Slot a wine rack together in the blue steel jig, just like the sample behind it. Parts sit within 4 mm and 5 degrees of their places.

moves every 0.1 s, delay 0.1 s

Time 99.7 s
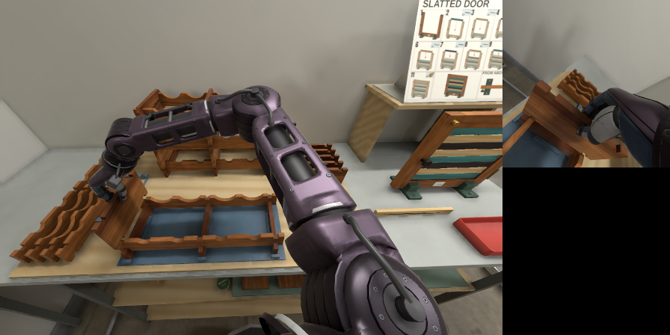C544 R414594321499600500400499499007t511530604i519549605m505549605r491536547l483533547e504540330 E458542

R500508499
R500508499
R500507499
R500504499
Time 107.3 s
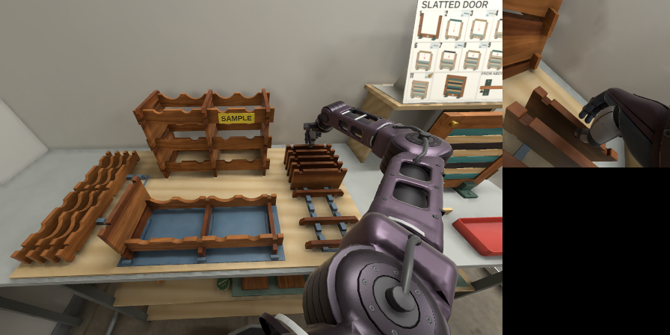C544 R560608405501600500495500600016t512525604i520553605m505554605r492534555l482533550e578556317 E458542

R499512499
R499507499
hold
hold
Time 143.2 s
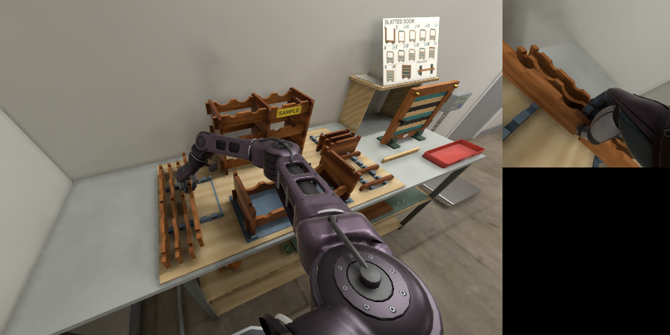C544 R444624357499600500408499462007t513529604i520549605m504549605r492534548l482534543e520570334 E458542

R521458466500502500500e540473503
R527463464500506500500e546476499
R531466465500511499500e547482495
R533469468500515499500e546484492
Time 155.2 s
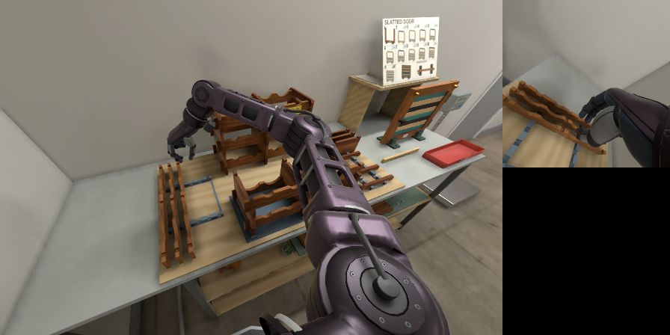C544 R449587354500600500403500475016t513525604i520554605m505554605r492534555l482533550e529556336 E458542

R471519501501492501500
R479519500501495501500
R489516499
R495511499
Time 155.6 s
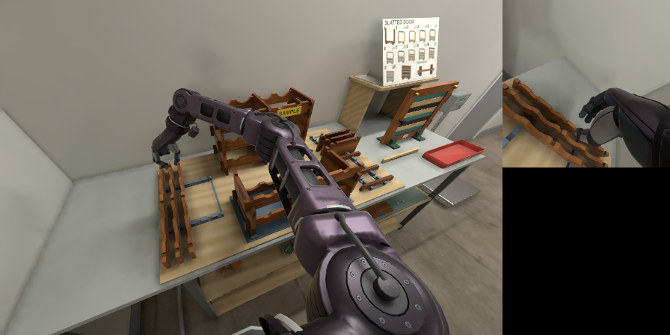C544 R436594355500600500407500462016t513525604i520554605m505554605r492534555l482533550e514558334 E458542

R499506499
R500503498500500500500
R500501498
hold
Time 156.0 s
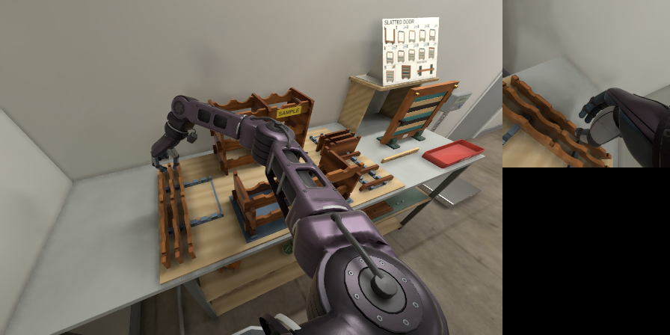C544 R435598355500600500408500462016t513525604i520554605m505554605r492534555l482533550e513560334 E458542

hold
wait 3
R501499498
hold
R501499498
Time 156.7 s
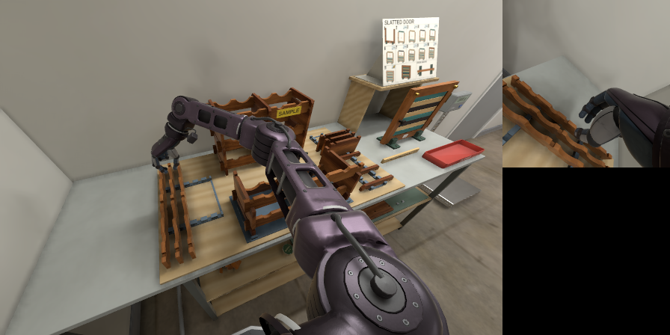C544 R435598355500600500408500462016t513525604i520554605m505554605r492534555l482533550e513560334 E458542

hold
hold
hold
Re500493501
Re502487501
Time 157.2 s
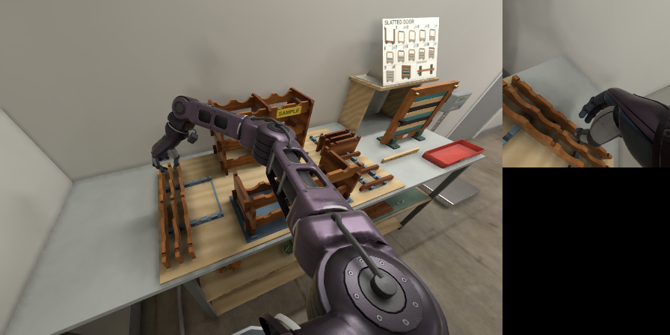C544 R435598355500600500408500462016t513525604i520554605m505554605r492534555l482533550e513560334 E458542

Re502486501
hold
hold
hold
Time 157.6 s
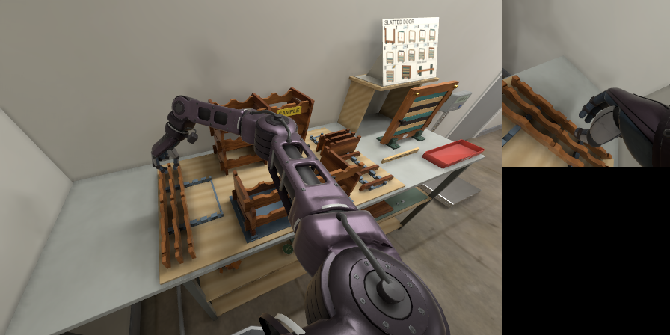C544 R435598355500600500408500462016t513525604i520554605m505554605r492534555l482533550e514555334 E458542

R500510499e501498501
R500522499e500503500
R500535499
R499543498
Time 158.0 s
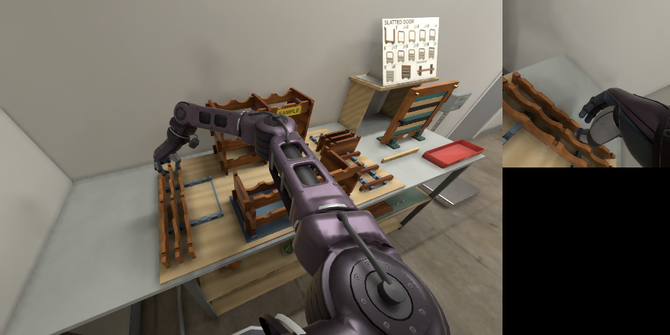C544 R435603355500600500408500462016t513525604i520554605m505554605r492534555l482533550e513555334 E458542

R499545499
R500543499
R500536498
R500529498
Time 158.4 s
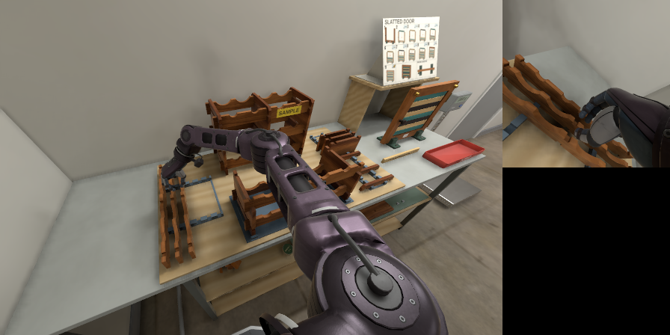C544 R435621355500600500408500462016t513525604i520554605m505554605r492534555l482533550e512565333 E458542

R500521499
R500515498
R500508499
R500503499
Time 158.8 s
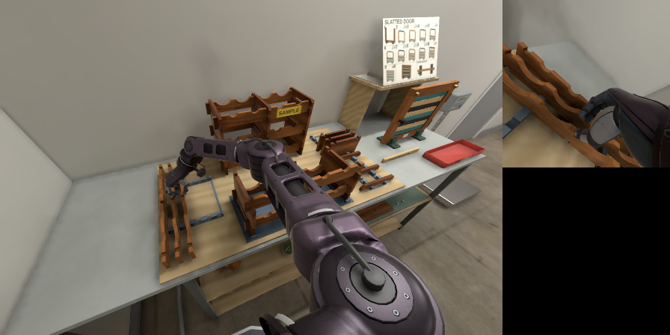C544 R435630355500600500408500462016t513525604i520554605m505554605r492534555l482533550e510571332 E458542

hold
hold
hold
R500507499e497500499
R500514500
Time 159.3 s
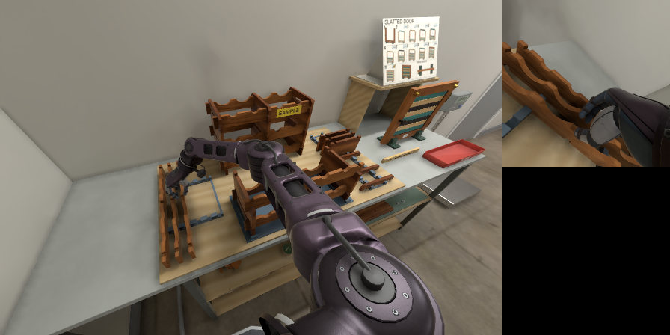C544 R435630355500600500408500462016t513525604i520554605m505554605r492534555l482533550e510571332 E458542

R500517499
R500516499
R500514499501500501500
R500512499
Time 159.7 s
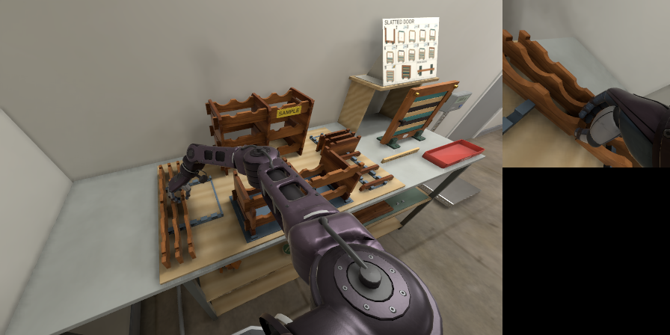C544 R435638355500600500408500462016t513525604i520554605m505554605r492534555l482533550e508574330 E458542

R500508498
hold
R500500498
hold
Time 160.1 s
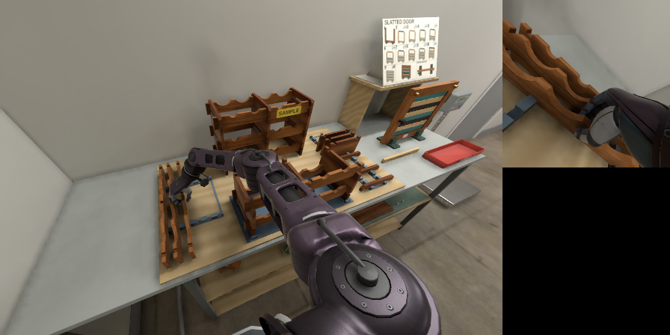C544 R435640355499600500408499462016t513525604i520554605m505554605r492534555l482533550e507577330 E458542

hold
Rt500504500i500496500m500496500
hold
Rt500504500i500496500m500496500
Rt500499500i500496500m500495500
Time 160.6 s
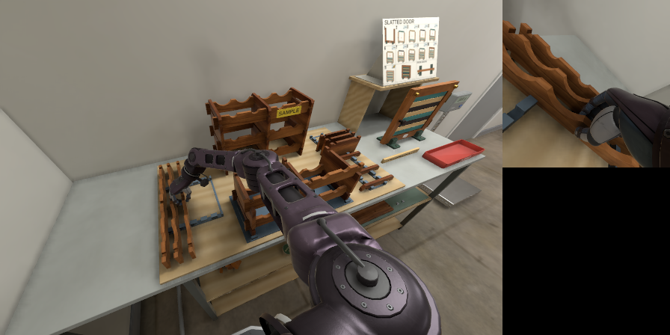C544 R435640355499600500408499462011t513528604i520551605m505551605r492534555l482533550e507577330 E458542

Rt500503499i499499500m500498499
Rt501513495i499496498m500495497r500500498l500500499
Rt502522491i498492496m500493495l501500498
Rt502523491i498490496m499491495r500500497
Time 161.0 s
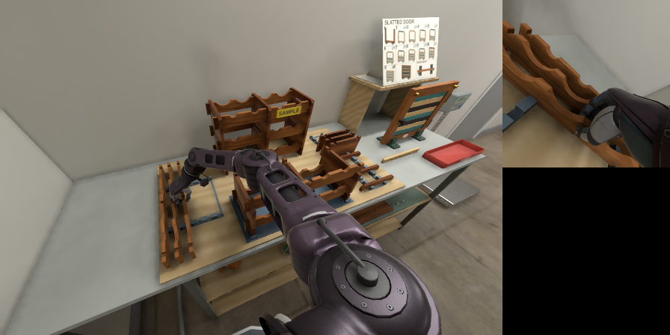C544 R435640355499600501408499462009t513528604i520550605m505549605r492534555l482533549e507576330 E458542

Rt502521491m499490495l501501498
Rr500500498l500500498
Rr500500498l500500498
Rt503520492r500500498l500500498
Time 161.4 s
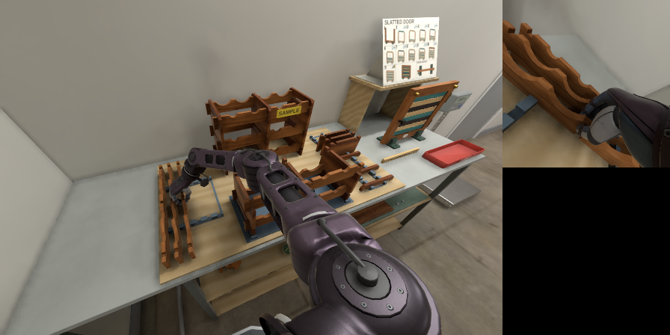C544 R435641355499600500408499462007t513530603i519550605m505550605r492534552l482533547e507577330 E458542

hold
Rr500500498l500501498
hold
hold
Rr499501499l500501499
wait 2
R500490499t502520491r500501499
R500480499
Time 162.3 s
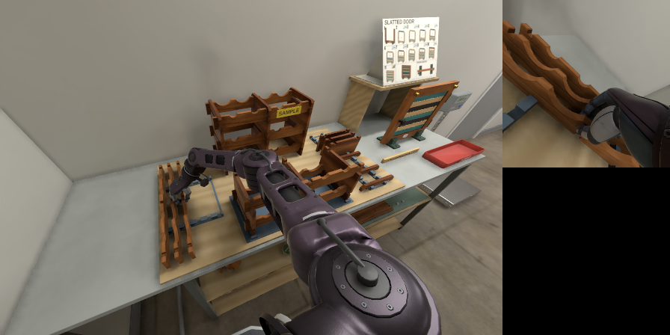C544 R435640355499600500408499462007t513530604i519550605m505550605r491535548l482535543e507577330 E458542

R500467499
R501458497
R505451488500502500500e524471510
R512451478500504500500e533467511
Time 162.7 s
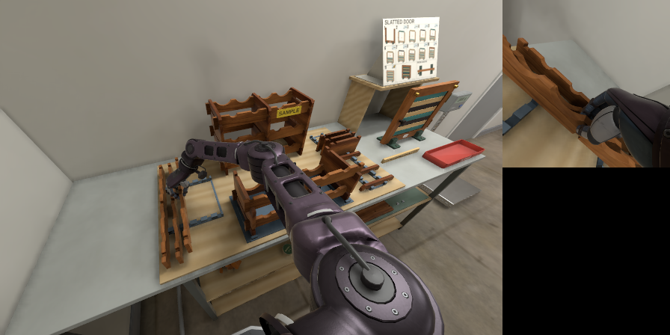C544 R435629355499600501408499462007t513531604i519550605m505550605r492535547l482535543e511570332 E458542

R520455469500508499500e543466508
R526459465500511499500e546468505
R530462465500515500500
R533465469500518500500
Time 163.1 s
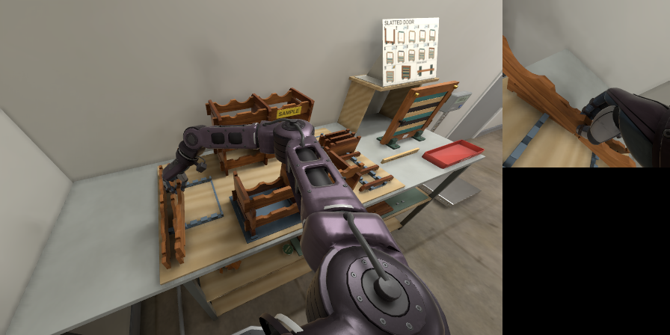C544 R443611345500600502404500471007t513531604i519550605m505550605r492535547l482535543e527557336 E458542

R536466474500520500500
R538468478500520499500
R541469485500520499500
R543470491500520499500
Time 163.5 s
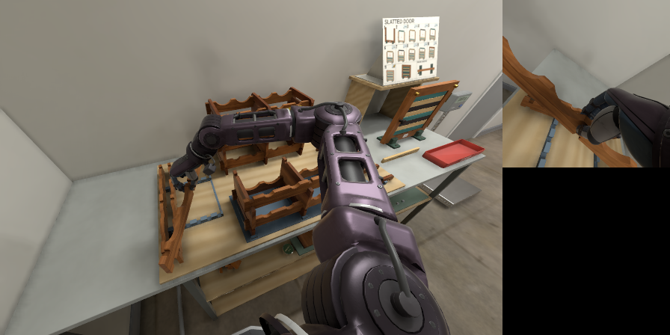C544 R457597335500600502400500497007t513531604i519550605m505550605r492535547l482535543e546548333 E458542

R544471498500521499500
R545472503500521499500
R545474509501520499500
R545476514501520499500
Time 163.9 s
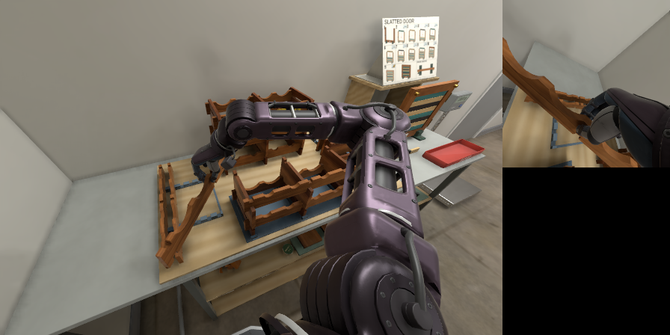C544 R475586333501600502403500526007t513531604i519550605m505550605r492535547l482535543e563547327 E458542

R544479520501520499500t502519492r500501499
R543481524500520499500
R542484528500521499500
R541486530501521498500
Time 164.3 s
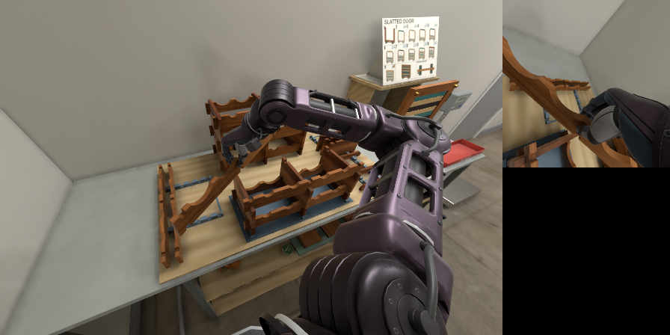C544 R493577341502600503414500552007t513531604i519550605m505550605r492536547l482535543e576550319 E458542

R540489533501521498500
R539492536501520499500
R537496538501520499500
R537500540501520499500e506500493
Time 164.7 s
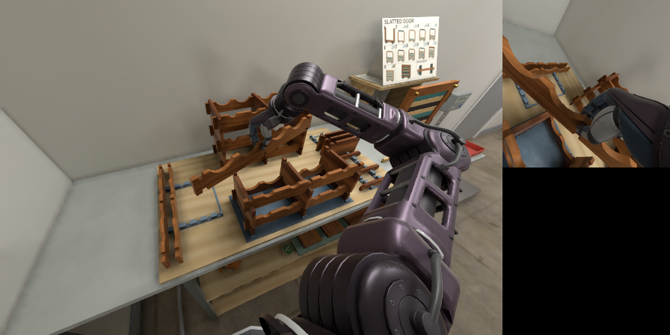C544 R509573354504600503432501574007t513531604i519550605m505550605r492536547l482535543e582553314 E458542

R535506540501519499500e504499496
R534512541501517499500
R529520536501513498500
R523525531501509499500
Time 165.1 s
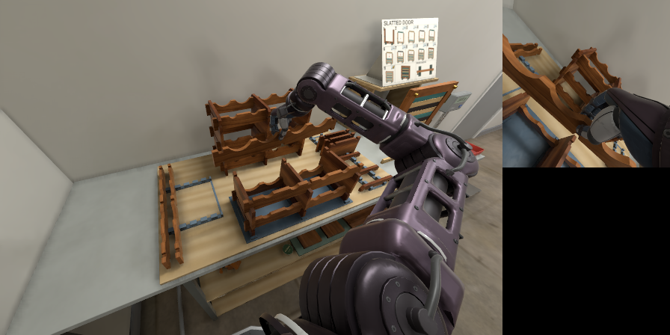C544 R523576371505600502454501589007t513531604i519550605m505550605r492536547l482535543e583555312 E458542

R514527521501505499500
R508526513
R504520505
R502514502
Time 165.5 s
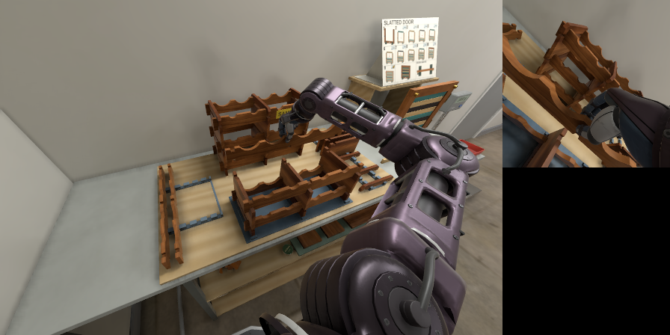C544 R530587380506600502461501592007t513531604i519550605m505550605r492536547l482535543e584555311 E458542

R500508500
hold
R499500499
hold
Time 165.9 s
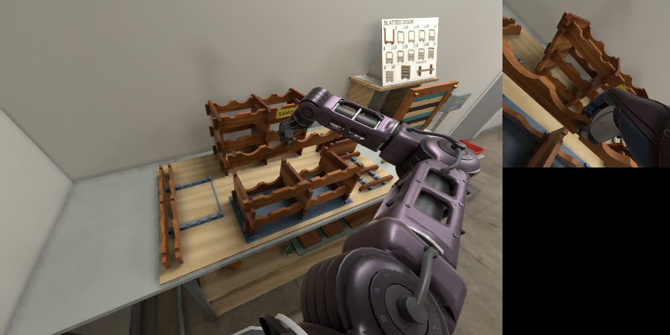C544 R531591381506600502461500592007t513531604i519550605m505550605r492536547l482535543e584556311 E458542

hold
hold
Rt501518493m499489495
R498499500
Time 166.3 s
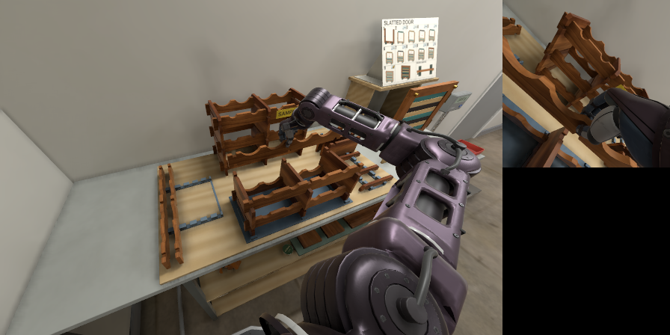C544 R531591381506600502461500592007t513531604i519550605m505550605r492536547l482535543e584556311 E458542

hold
hold
hold
Rt501520492i499490496m500490495l501499503
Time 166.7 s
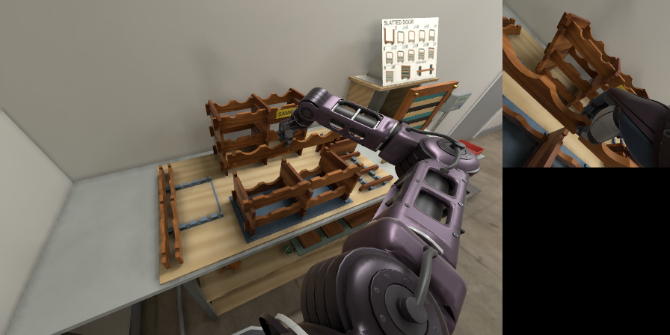C544 R530591381506600502461500592007t512530604i519549605m504549605r492536547l482535543e584556311 E458542

hold
hold
Rl501499502
hold
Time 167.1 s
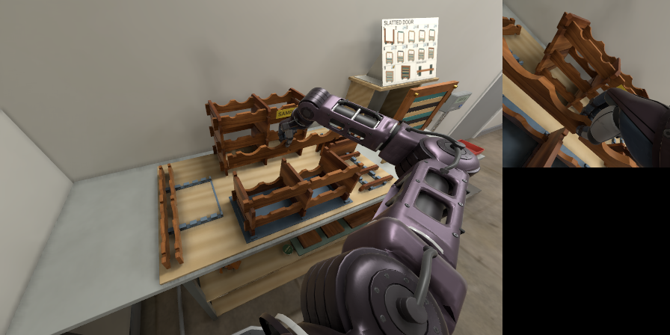C544 R530591381506600502461500592007t512530604i520549605m504549605r492536547l482534545e584556311 E458542

Rt502520492l501499502
hold
hold
hold
R500510499
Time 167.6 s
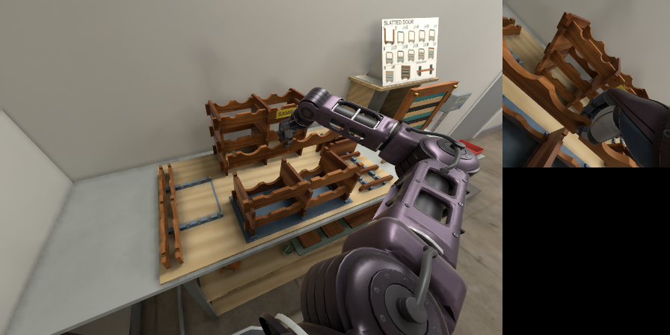C544 R530591381506600502461500592007t512530604i520549605m504549605r492536547l483532548e584556311 E458542

R500520498500501500500
R500525498
R500522498
R499516498
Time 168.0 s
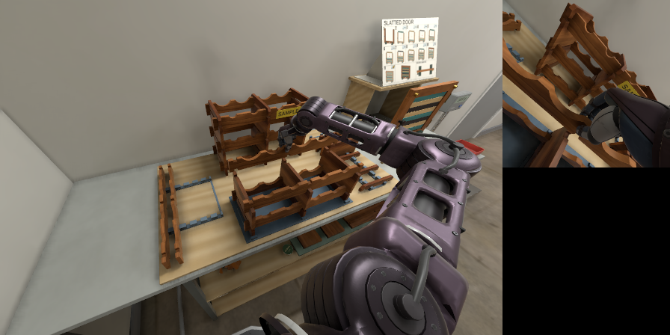C544 R531598381506600502462500593007t512530604i520549605m504549605r492536547l483532548e584556311 E458542

R499508499
hold
hold
hold
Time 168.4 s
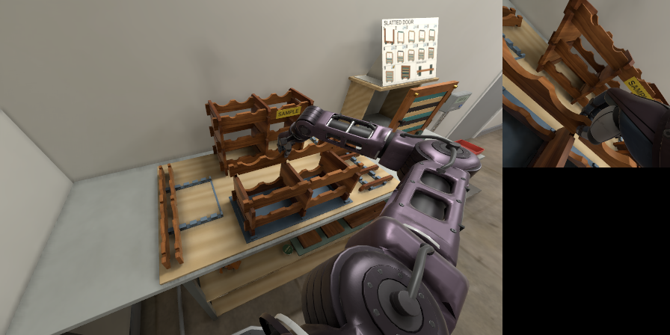C544 R531602381506600502462500593007t512530604i520549605m504549605r492536547l483532548e585556310 E458542

hold
hold
hold
R499502499501500500500
R499506499
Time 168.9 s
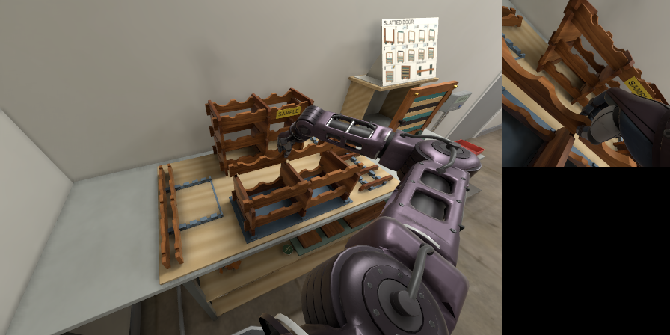C544 R531602381506600502462500593007t512530604i520549605m504549605r492536547l483532548e585556310 E458542

R500508499
R500507499
R499506499
R499506499
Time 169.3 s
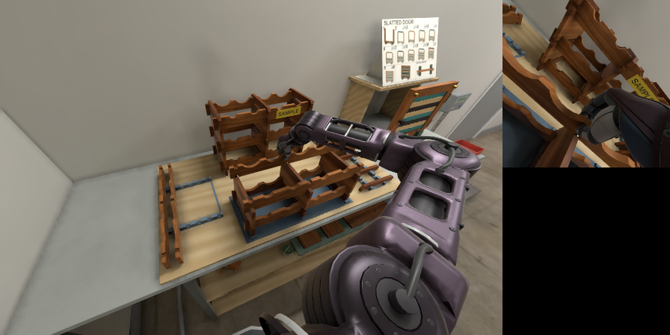C544 R531606381506600503462500593007t512530604i520549605m504549605r492536547l483532548e585557310 E458542

R499507499
R499507499
hold
hold
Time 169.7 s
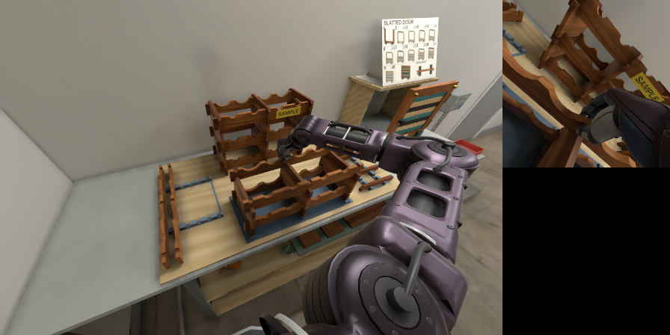C544 R531609381506600503462500593007t512530604i520549605m504549605r492536547l483532548e584557311 E458542

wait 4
Rt497492500i500505500m500505500l500498501
Rt498491499m501505499
Rt498491499i499505500m501505499l501498501
R499500499t499494500i500505500m500506500l501499502
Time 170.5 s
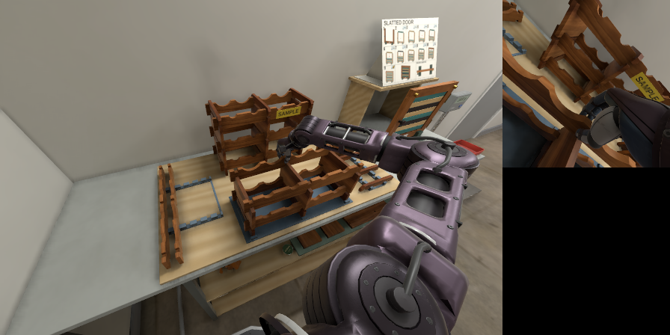C544 R531609381506600503462500593017t510524603i520553605m505553604r492536547l483531549e585557311 E458542

Rt499500501i499503501m499503501l501499502
Rt500502501i499501501m499501501
Rt500503501m499499501
Rt500502500i499499500
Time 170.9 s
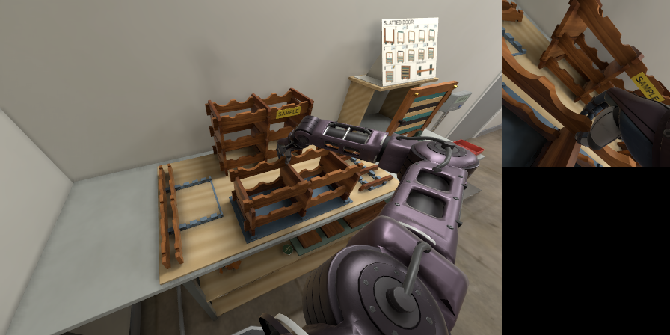C544 R531609381506600503462500593022t510522604i518557605m504557605r492536547l483529550e585557311 E458542

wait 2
R499494499t503502500i502499500m502499500r500497509l499503500
R499487499t504509498i502495499m502496498r500498508l499503499
R499479499t503504499i501498499m501498499r500499507
R499474499t502511497i500494498m500494498r500501500
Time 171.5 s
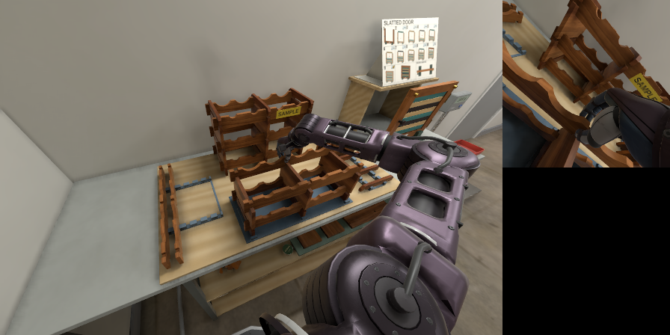C544 R531607381506600503462499593016t512526604i519554605m505555605r492534553l482532550e585557310 E458542

R499473500t500498500i501500500m500501500r500500501l500501500
R499476500t500502500i500498500m500499500r500500499l500501499
R499485499t499493502i500503501m500502501r500500501l500500501
Rm500501501r500500501
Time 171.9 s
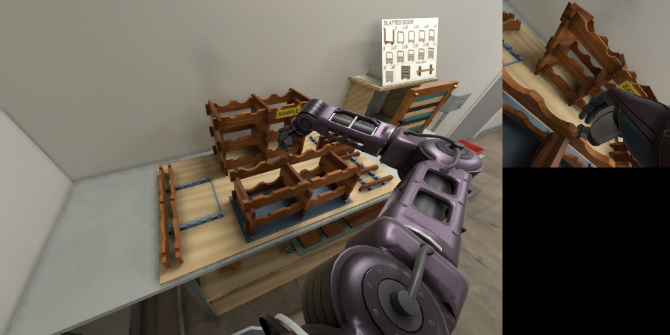C544 R531597381506600503462499593009t513530603i520551604m505552604r492534555l482533549e585556311 E458542

hold
hold
B500498500
B499493500
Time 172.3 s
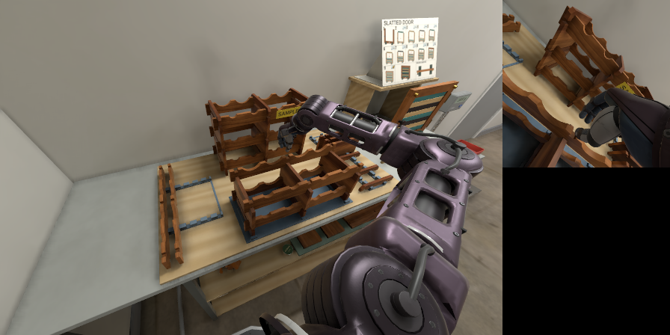C544 R531595381506600503462500593015t512526604i520553605m505553605r492534555l482532550e585556310 E458542

B498484500
B497475500
R502501501500500501500 B496468500
B494461500
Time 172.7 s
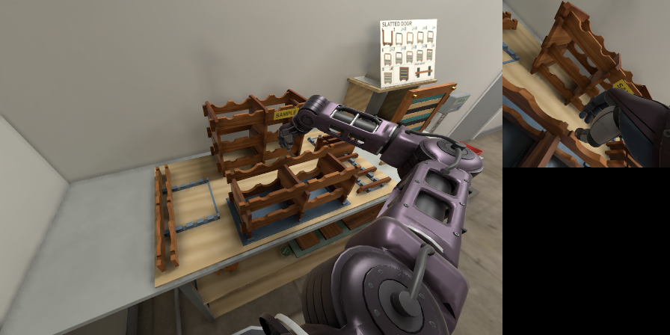C544 R531595381506600503462500593015t512526604i520553605m505553605r492534555l482532550e586556311 E458542

B493455501
B493449501
B493445500
B493442500
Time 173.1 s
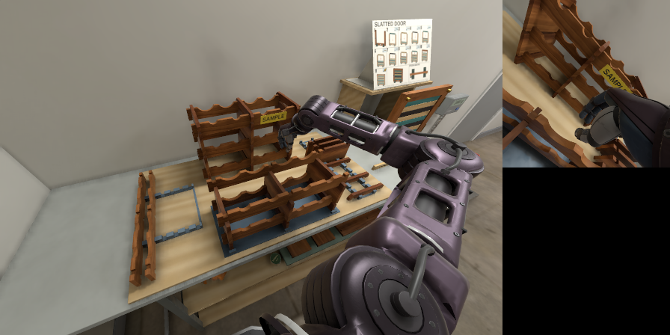C544 R531595381505600503462499593015t512526604i520553605m505553605r492534555l482532550e585556311 E458542

B492441501
B492441501
B492442500
B493445500
